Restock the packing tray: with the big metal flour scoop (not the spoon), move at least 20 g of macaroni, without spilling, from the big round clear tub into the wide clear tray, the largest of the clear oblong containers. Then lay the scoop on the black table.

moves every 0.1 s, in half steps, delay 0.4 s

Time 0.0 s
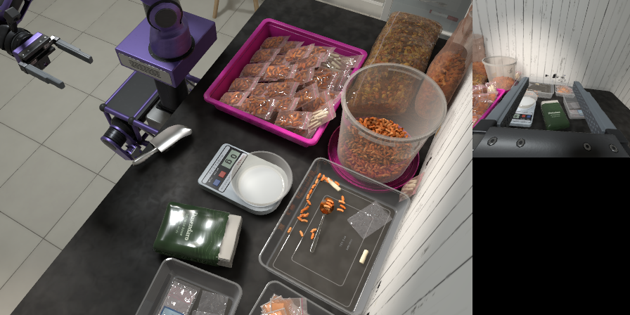C557 R404668417586507450450495413080e401624509

hold
R503508499501498503500
R507520499502496505500
R512540499503490512500
R518564499504484519495
R523588502504478526500
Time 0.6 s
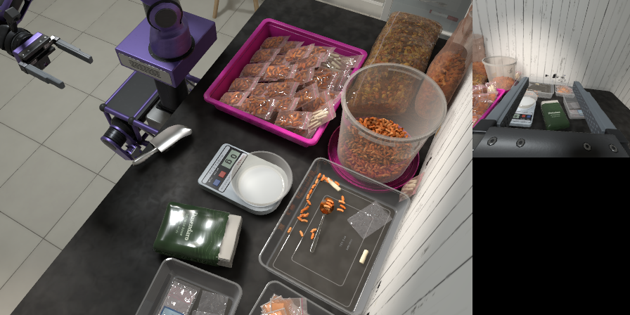C557 R404668417586508450451495413080e401624508

R529606504506472531500
R529614509504468535500
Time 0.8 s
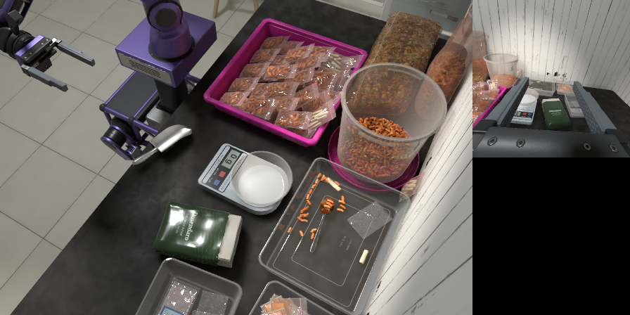C557 R406673417588512454454494411080e400624507

R526618511503466537495e475524463
R519618515502462536500
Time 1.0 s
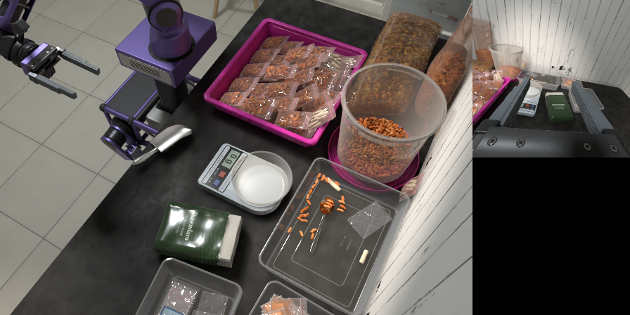C557 R408682417590521461462491408075e397626504

R514618517499458537497
R511618520498454539500
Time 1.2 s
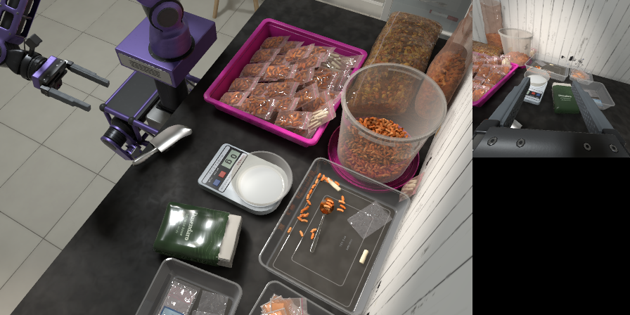C557 R412695418590533473475489404075e395628500

R504618521496452538500
R497616521495448535500e496532446
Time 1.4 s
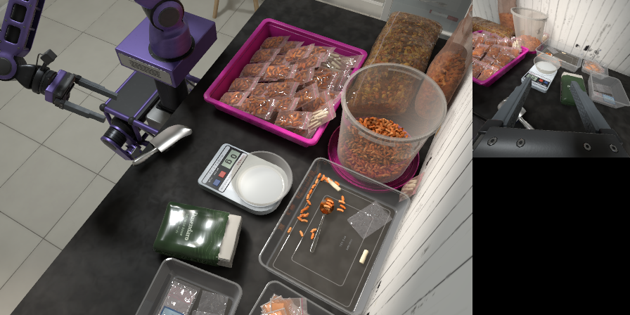C557 R414708420588545486491487401070e392632495

R491610520493446534495e498532445
R488598517493448530500e508528449
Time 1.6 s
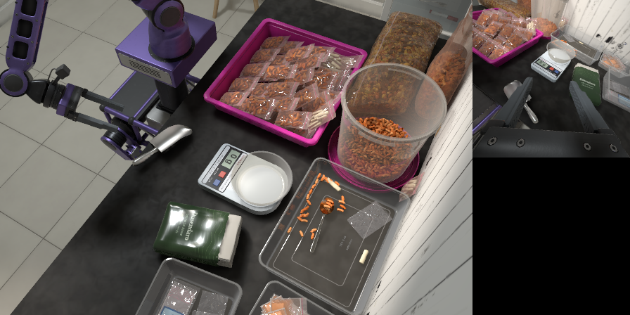C557 R415721422582557500510486401067e391635489

R488582512495454526500e511524455
R490560509496464520500
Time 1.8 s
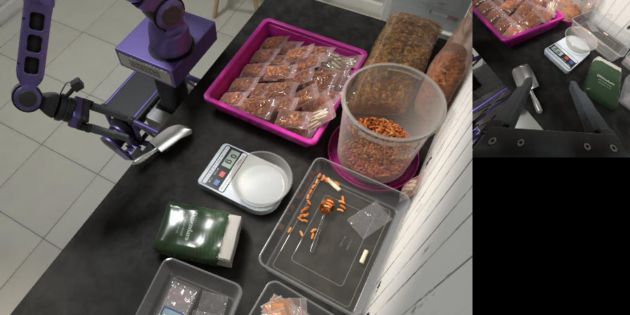C557 R415734424573567514531487406067e390638483

R491536505496476514500
R495518502497488507500
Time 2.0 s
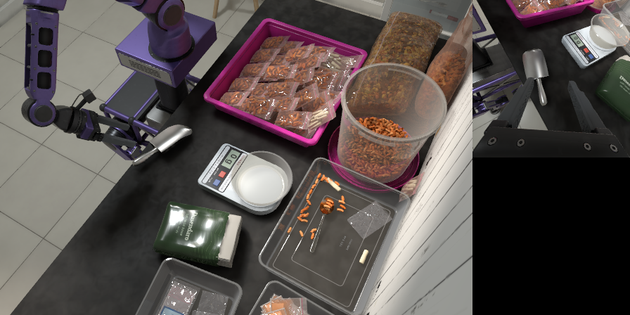C557 R414745426561575526550489414062e390642477

hold
hold
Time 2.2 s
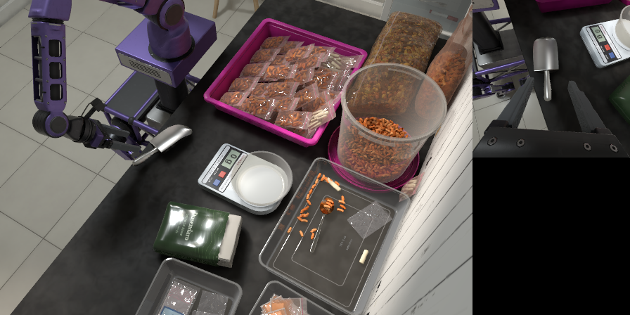C557 R412752427550580533563492423062e391644473

R502502501500500500497
R505512502
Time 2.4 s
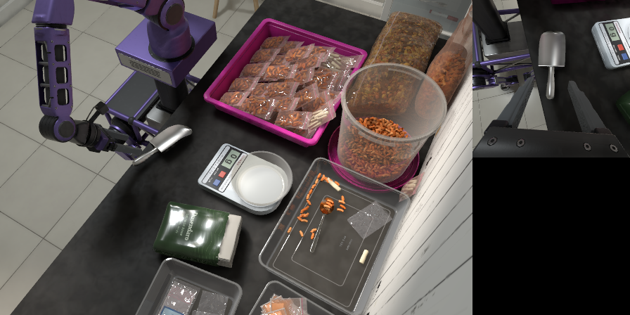C557 R412754427546582534567493426062e392645472

R511524505500500500488
R520544509500498500500
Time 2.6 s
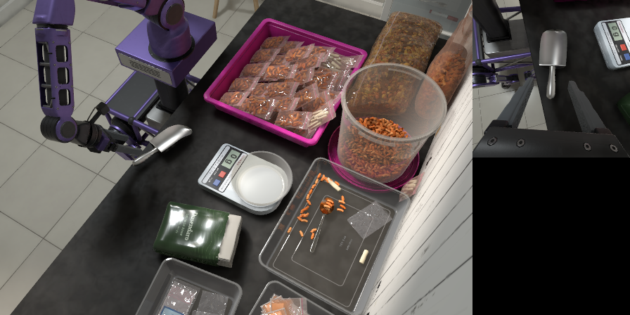C557 R412754427546582534567493427062e392644472

R529560513500498500494
R531564514500498500500
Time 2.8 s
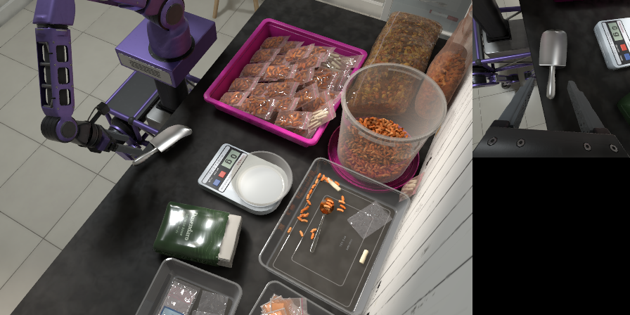C557 R413756428546582534568493427052e392645471

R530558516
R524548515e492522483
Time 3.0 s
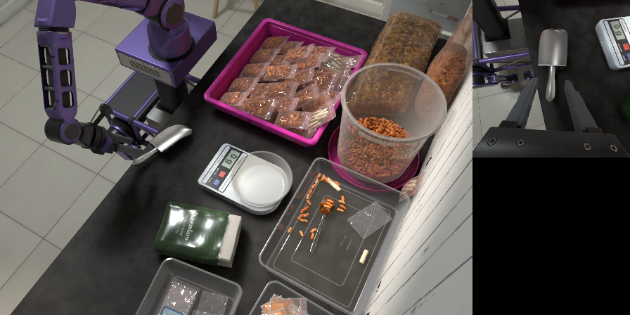C557 R414760429546582535568493427048e392646470

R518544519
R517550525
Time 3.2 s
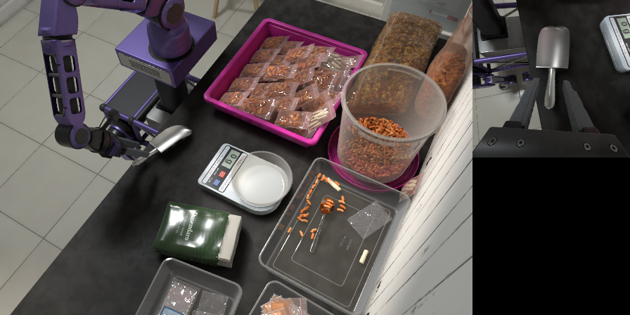C557 R418767430546582535569493428042e392649467

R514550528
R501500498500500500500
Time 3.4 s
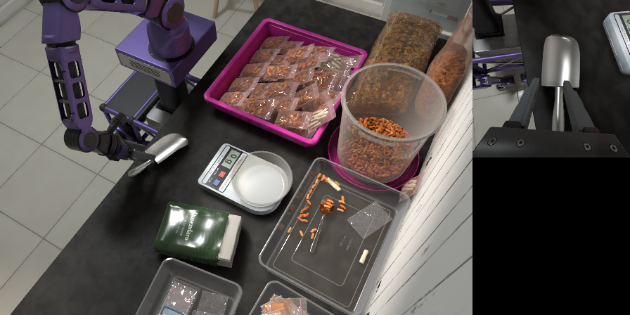C557 R420769430546582533568491428043e391650466

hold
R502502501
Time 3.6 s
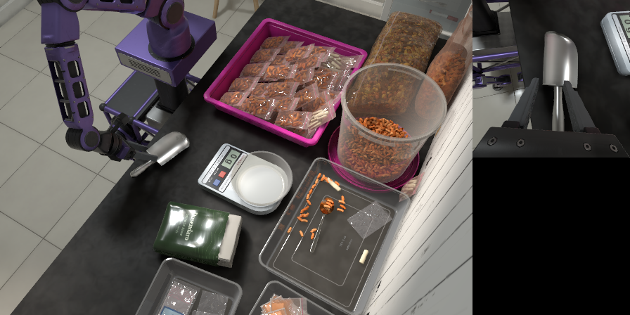C557 R422771430548582532568488427044e390651466

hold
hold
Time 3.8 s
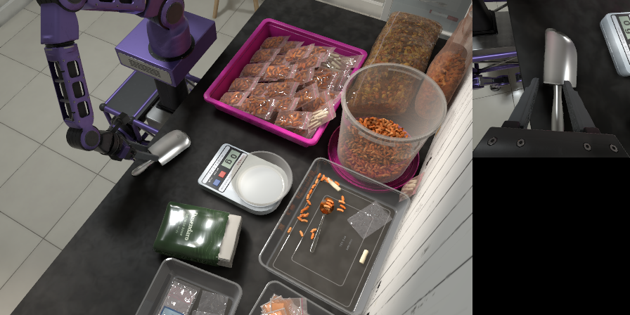C557 R421770430550581531567486427042e389651467

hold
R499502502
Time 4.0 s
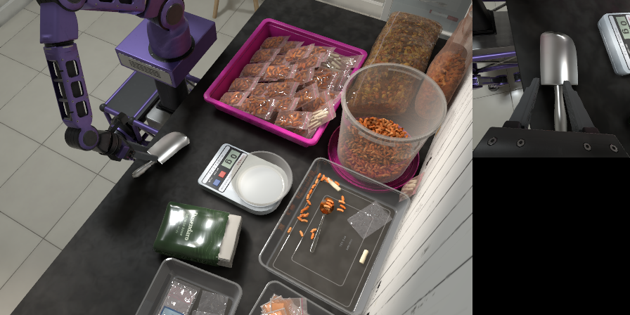C557 R422770430549581531567487427042e390651467

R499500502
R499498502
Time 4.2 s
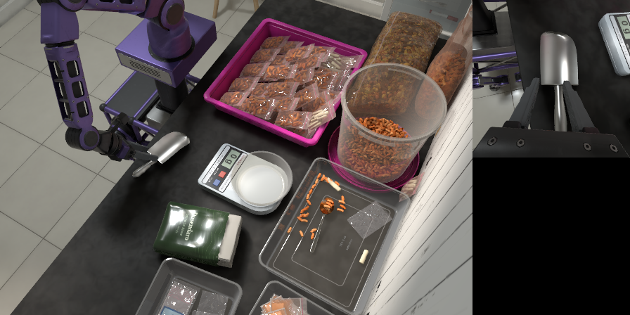C557 R422770430549582531567487427042e390651467

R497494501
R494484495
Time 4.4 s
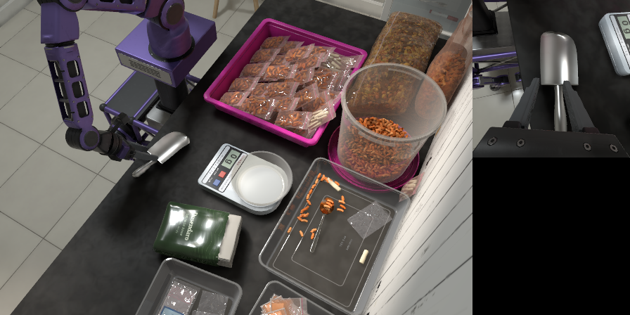C557 R422770430549582531567488427042e390651467

R488476488502498501500
R485472480502496501503
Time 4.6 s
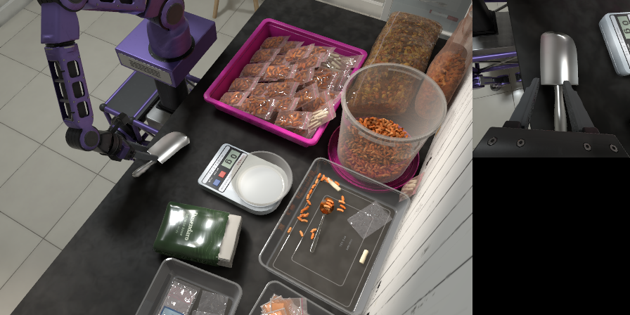C557 R422770430548582532568488427042e390650467

R485480469503492503500
R490492458505490504500
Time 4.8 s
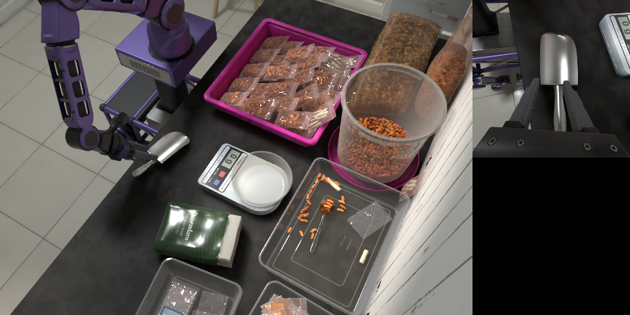C557 R421768430548582532568488427042e391650467

R494502460506488505500
R496504470505490504500
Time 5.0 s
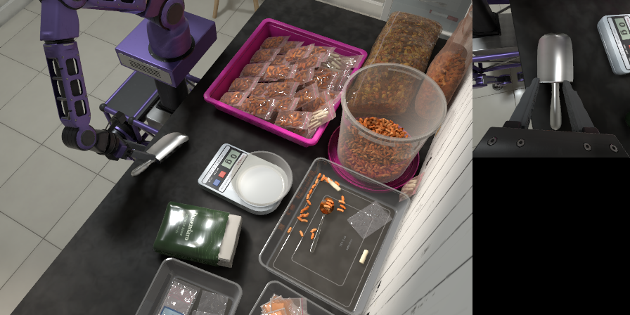C557 R419765428547582533569489428045e391649467

R499502482
R499502493500498500500
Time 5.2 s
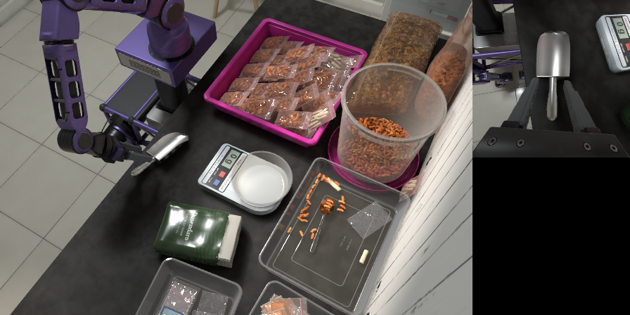C557 R418764423545582536572492431045e393651464

hold
hold
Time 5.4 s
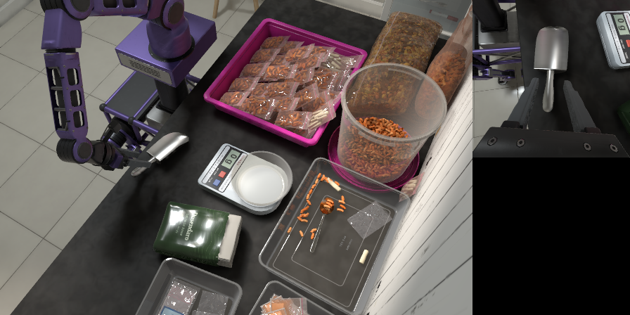C557 R418765420542582540575494434045e394654460

hold
hold
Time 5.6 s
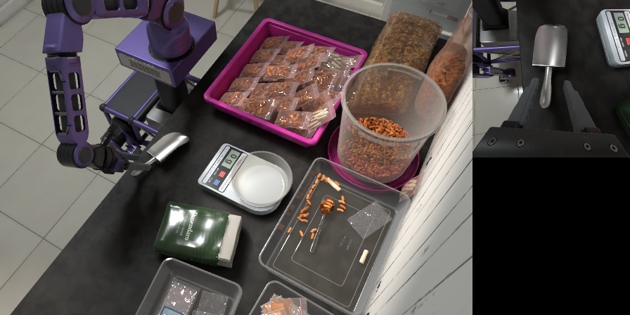C557 R417765419541582540575494434045e394655460

hold
hold
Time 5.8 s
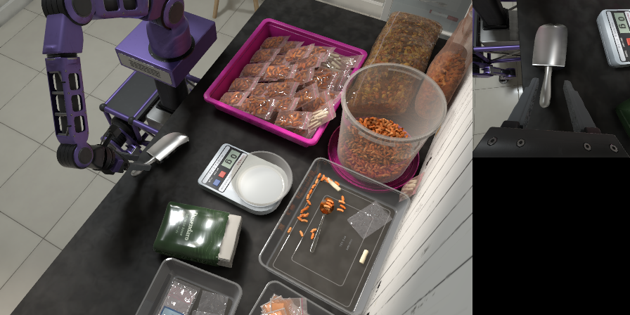C557 R418765419541582540575494434045e394655460

R502508505
R506518511500502500497
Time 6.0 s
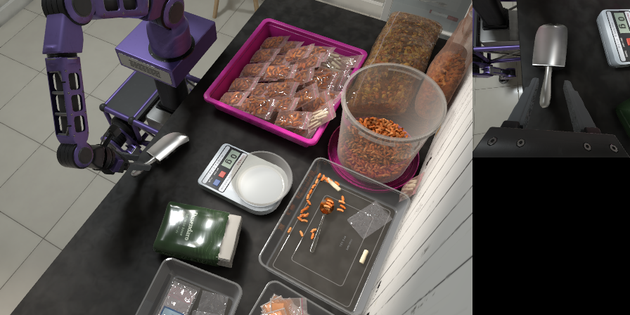C557 R418765419541582540575494434045e394655460

R510528517
R513536521e490508498
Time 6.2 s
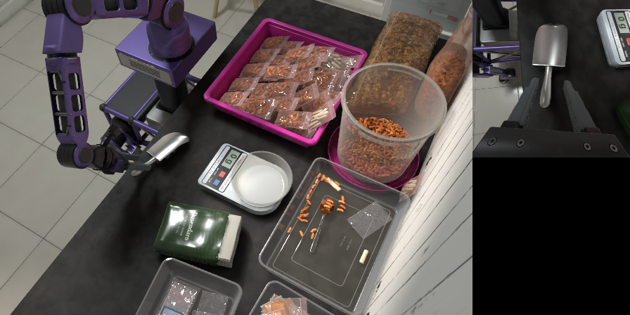C557 R418765419541582540575494434045e394655460

R515536520
R515532515500502500500
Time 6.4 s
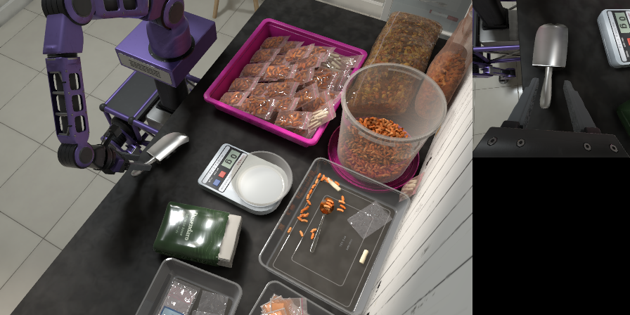C557 R418767420542582540575494434042e394655459

R512524512
R508514508
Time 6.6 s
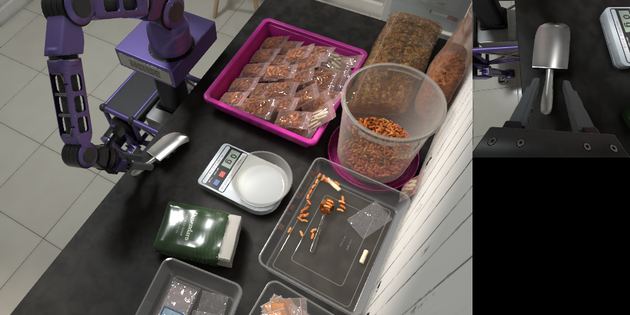C557 R420771422542582540575494434042e393656459

hold
hold
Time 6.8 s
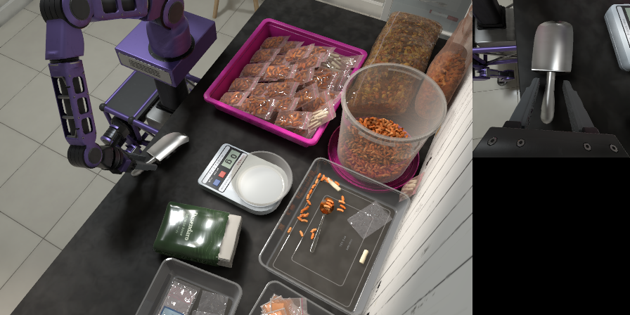C557 R421774424542582540574494433042e393657458

hold
R500500500500500500460
